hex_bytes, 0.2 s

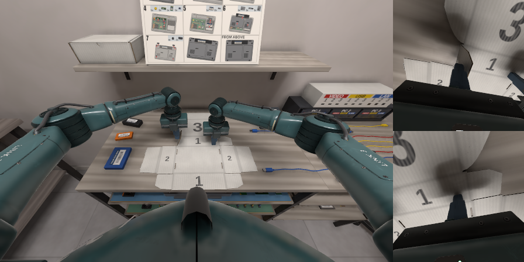R 85 499 422, 1 100 1, 100 -1 2, 0. L -93 461 429, 2 100 -1, 100 -2 3, 0. Base. Head 0 45. Camera 1314, 0 71 71, 100 0 0

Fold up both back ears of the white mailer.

7FF80F7E8800800800FFF80A8A88C48117F4812FFD800800800800800
